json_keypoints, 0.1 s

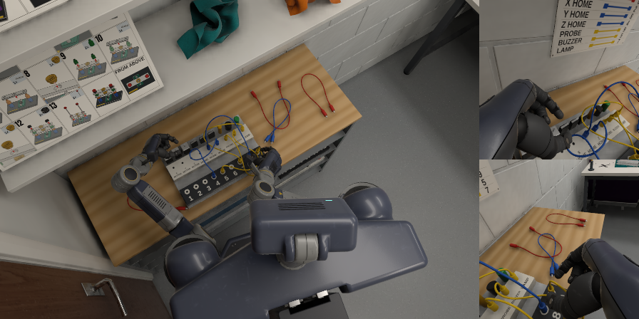R 412 -76 156, 62 21 -75, 32 -95 0, 12, tips 15 28 124, 15 65 125, 6 44 74, -10 40 66, -21 39 59. L 502 193 200, -2 -72 -69, -100 2 0, 12, tips 15 -28 124, 15 -66 125, 6 -43 74, -10 -40 66, -21 -39 59. Base. Camera -8 133 1444, 31 -10 -95, -30 -96 1
{"right": {"points": [337.5, -101.2, 246.2, 407.2, -60.8, 155.9, 417.5, -91.1, 155.9], "thumb": [14.5, 27.6, 123.8], "index": [15.2, 65.4, 125.4], "middle": [6.1, 43.8, 73.9], "ring": [-10.1, 40.4, 66.1], "little": [-21.0, 39.4, 59.4]}, "left": {"points": [504.2, 279.6, 283.5, 486.2, 193.6, 200.3, 517.8, 192.8, 200.2], "thumb": [14.6, -27.9, 124.2], "index": [15.0, -65.7, 125.4], "middle": [6.1, -43.3, 73.9], "ring": [-9.8, -40.3, 65.9], "little": [-21.3, -39.4, 59.2]}, "base": [0.0, 0.0, 0.000]}

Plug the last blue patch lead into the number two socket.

{"right": {"points": [355.3, -121.9, 245.3, 415.0, -75.6, 150.8, 428.9, -104.3, 150.8], "thumb": [14.7, 27.3, 124.0], "index": [14.3, 65.9, 125.0], "middle": [5.7, 44.1, 73.6], "ring": [-10.2, 40.8, 65.9], "little": [-21.4, 39.5, 58.9]}, "left": {"points": [504.9, 278.8, 283.2, 486.7, 192.8, 199.9, 518.6, 192.1, 199.8], "thumb": [14.5, -28.0, 124.2], "index": [14.9, -65.4, 125.4], "middle": [5.9, -43.2, 73.2], "ring": [-9.8, -40.4, 66.0], "little": [-21.1, -39.4, 59.2]}, "base": [0.1, 0.0, 0.000]}
